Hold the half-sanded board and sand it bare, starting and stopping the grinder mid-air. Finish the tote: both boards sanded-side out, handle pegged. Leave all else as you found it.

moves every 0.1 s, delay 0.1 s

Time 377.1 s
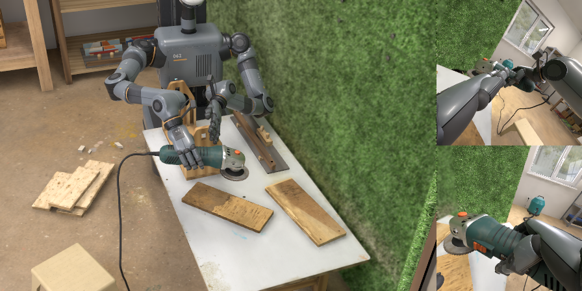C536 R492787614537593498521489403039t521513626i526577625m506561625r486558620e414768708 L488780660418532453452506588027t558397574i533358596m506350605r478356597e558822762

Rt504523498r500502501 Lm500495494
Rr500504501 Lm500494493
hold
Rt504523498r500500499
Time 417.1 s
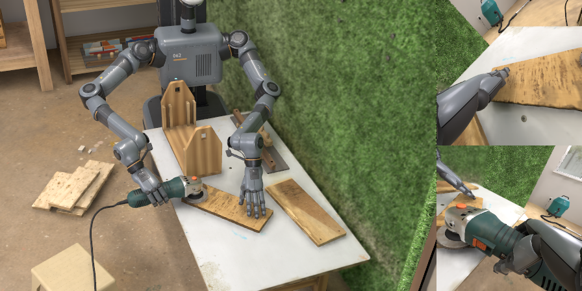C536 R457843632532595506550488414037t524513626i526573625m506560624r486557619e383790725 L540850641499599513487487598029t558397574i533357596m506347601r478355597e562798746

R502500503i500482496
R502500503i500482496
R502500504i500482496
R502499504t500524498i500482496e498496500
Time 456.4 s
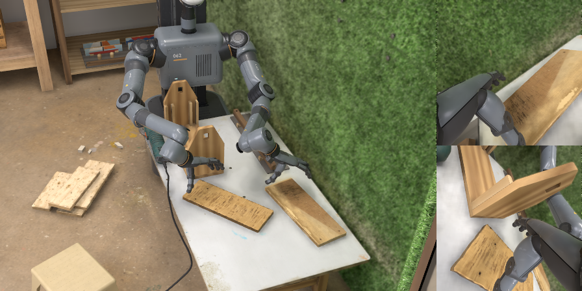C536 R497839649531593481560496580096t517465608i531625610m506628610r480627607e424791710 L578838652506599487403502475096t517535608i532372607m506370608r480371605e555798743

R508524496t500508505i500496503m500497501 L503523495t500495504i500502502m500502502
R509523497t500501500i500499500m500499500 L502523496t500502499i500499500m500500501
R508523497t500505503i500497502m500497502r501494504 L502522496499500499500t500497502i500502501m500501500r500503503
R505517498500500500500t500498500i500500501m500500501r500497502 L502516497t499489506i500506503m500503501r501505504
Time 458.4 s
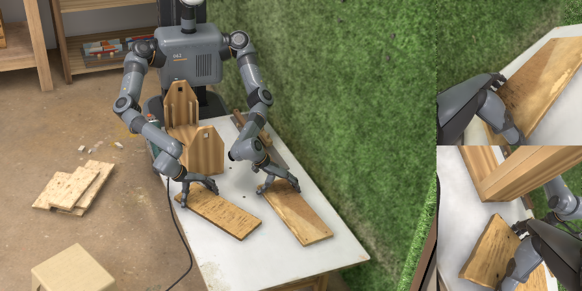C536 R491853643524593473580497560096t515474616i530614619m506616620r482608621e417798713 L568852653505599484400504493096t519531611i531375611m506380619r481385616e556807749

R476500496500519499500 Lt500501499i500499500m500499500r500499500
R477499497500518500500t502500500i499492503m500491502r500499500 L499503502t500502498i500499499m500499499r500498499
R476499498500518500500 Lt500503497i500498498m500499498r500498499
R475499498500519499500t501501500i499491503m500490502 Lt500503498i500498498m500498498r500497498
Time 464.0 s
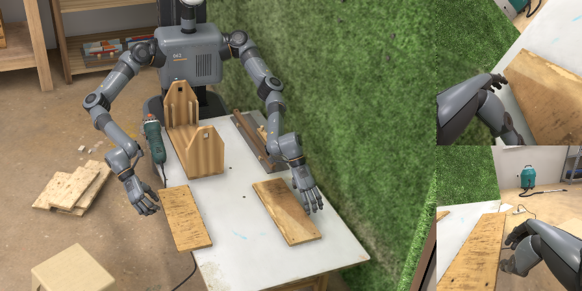C536 R452846627568573508503509400032t517522624i526571625m506571625r485571621e385805731 L591844634520598505469501595096t517526616i531381615m506380617r481380613e565791745

R497503498513510493500
R497504498514509493500
R498504498514509493500
R499503498514509493500
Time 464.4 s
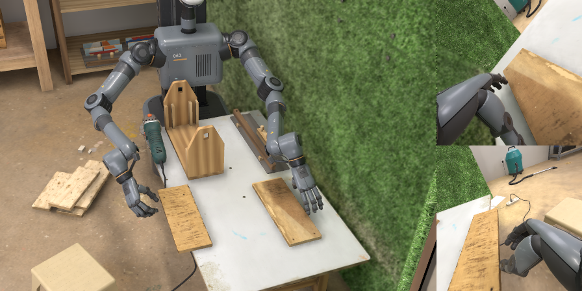C536 R452847626576563512491529405032t517522624i526571625m506571625r485571621e387805730 L591844634520598505469501595096t517526616i531381615m506380617r481380613e565791745

R498503498514509493500
R498503499514508492500
R498503499514508492500e504496495
R499503499514508493500
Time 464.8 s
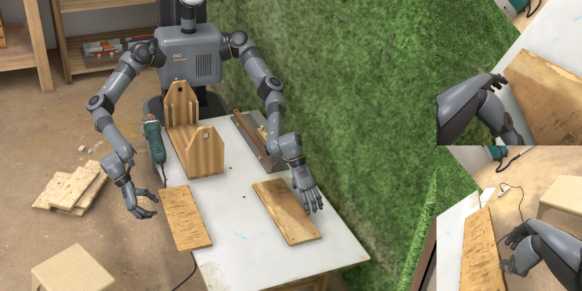C536 R451848625585552513483550415032t517522624i526571625m506571625r485571621e389805728 L591844634520598505469501595096t517526616i531381615m506380617r481380613e565791745

R499503499514508493500
R500504499514508493500
R499503499514507493500
R499502500509505495500
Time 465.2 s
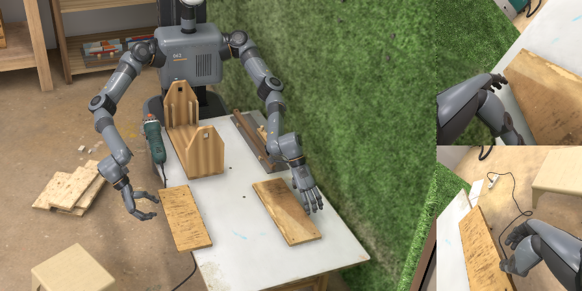C536 R451850625591539512480568430032t517522624i526571625m506571625r485571621e392804725 L591844634520598505469501595096t517526616i531381615m506380617r481380613e565791745

hold
hold
hold
hold
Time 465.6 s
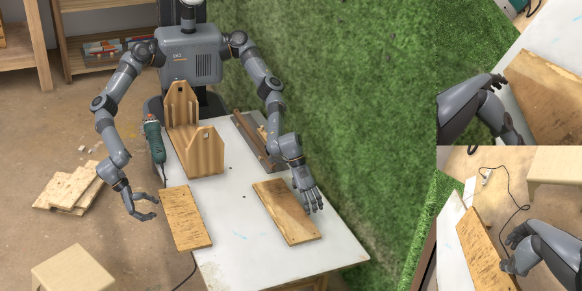C536 R451850625593534511480575436032t517522624i526571625m506571625r485571621e393804725 L591844634520598505469501595096t517526616i531381615m506380617r481380613e565791745

hold
R500500499
R500502499 L500500500
R500502499
hold
L500500500
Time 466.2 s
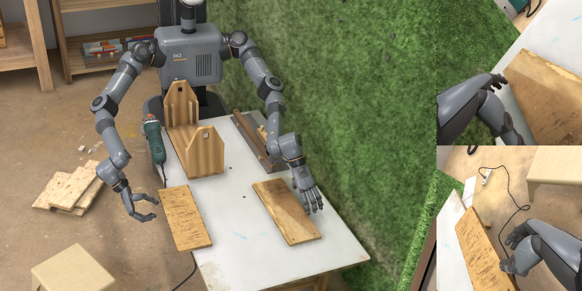C536 R451851624593534511480575436032t517522624i526571625m506571625r485571621e394804724 L591844634520598505469501595096t517526616i531381615m506380617r481380613e565791745

hold
R500500500501500500500
R500501500506503497500
R500503500512506494500
R499504500514508492500
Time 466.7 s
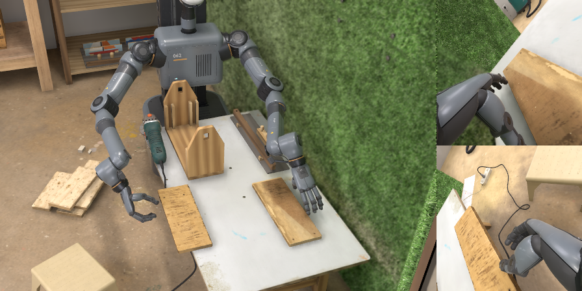C536 R451851624594532511480577440032t517522624i526571625m506571625r485571621e395804724 L591844634520598505469501595096t517526616i531381615m506380617r481380613e564791744

R499503500514508492500
R499503499514507493500
R500503499514507493500
R500504500515508492500
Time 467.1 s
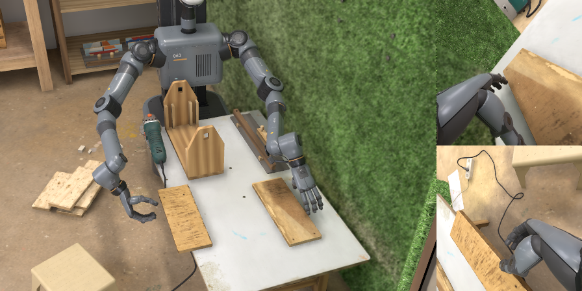C536 R451852624598520505484590459032t517522624i526571625m506571625r485571621e398803722 L591844634520598505469501595096t517526616i531381615m506380617r481380613e564791744

R499503500515508492500
R500503500514508493500
R499503500514508493500
R499503501514507492500
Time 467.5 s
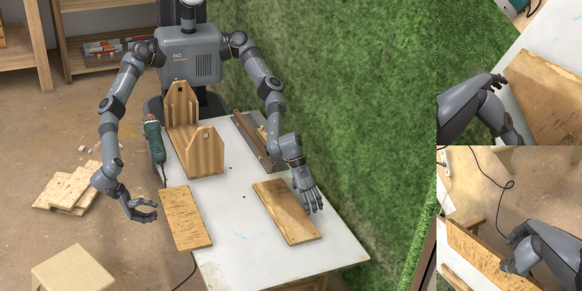C536 R451853624600508497491598482032t517522624i526571625m506571625r485571621e402802719 L591844634520598505469501595096t517526616i531381615m506380617r481380613e564791745

R500503501513507493500
R500501500508504496500
R500501500
R501500500501500500500
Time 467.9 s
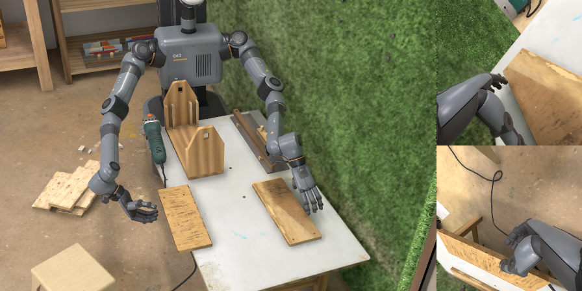C536 R450854624599500488500600500032t517522624i526571625m506571625r485571621e406801718 L591844634520598505469501595096t517526616i531381615m506380617r481380613e564791745

hold
hold
R510502499500502500500 L505501503500495501500
R521503499501503499500 L510504506500490502500
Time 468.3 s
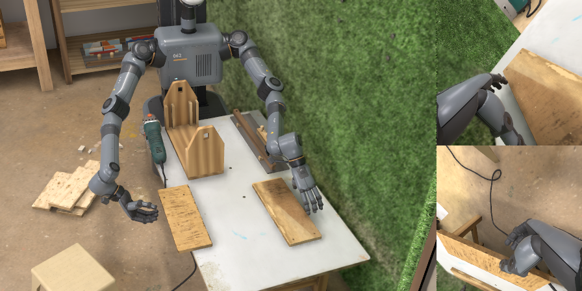C536 R451854624599500488500600501032t517522624i526571625m506571625r485571621e407801717 L591844634520598505469501595096t517526616i531381615m506380617r481380613e564791745

R526503498501503499500 L509510506500491502500
R525501497 L504516503500495501500
R524500496 L502519501
R522499496t500504500i500496500m500497500r500497500 L498518500
